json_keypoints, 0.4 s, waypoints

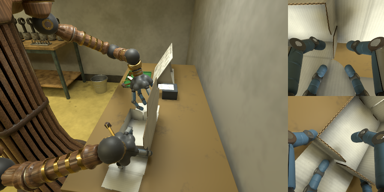R 648 -129 41, -6 64 -77, 100 0 -8, 160, tips 0 -69 180, 60 0 179, 0 110 177, -39 0 177. L 700 132 121, 35 -17 -92, -60 71 -36, 74, tips 0 47 179, 46 0 179, 0 -47 179, -46 0 179. Base. Camera 831 -591 659, -18 82 -55, 98 21 -1
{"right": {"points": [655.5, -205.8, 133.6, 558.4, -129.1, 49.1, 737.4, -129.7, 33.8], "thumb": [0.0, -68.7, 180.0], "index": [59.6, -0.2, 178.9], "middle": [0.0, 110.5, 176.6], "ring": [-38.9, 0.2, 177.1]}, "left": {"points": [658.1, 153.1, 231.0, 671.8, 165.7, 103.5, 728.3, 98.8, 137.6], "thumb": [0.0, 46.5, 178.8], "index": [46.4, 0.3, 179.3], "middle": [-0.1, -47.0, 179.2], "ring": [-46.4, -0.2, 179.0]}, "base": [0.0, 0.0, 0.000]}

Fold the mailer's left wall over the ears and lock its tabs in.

{"right": {"points": [654.5, -205.0, 124.1, 564.9, -125.7, 41.4, 728.9, -125.5, 27.7], "thumb": [0.0, -58.6, 178.9], "index": [59.8, -0.2, 178.8], "middle": [-0.2, 96.8, 180.9], "ring": [-53.9, -0.1, 181.0]}, "left": {"points": [649.7, 273.3, 188.4, 667.0, 261.8, 61.2, 718.6, 199.4, 108.5], "thumb": [0.0, 46.3, 179.0], "index": [46.5, 0.3, 179.3], "middle": [-0.1, -47.1, 179.1], "ring": [-46.6, -0.4, 179.0]}, "base": [0.0, -0.1, 0.000]}
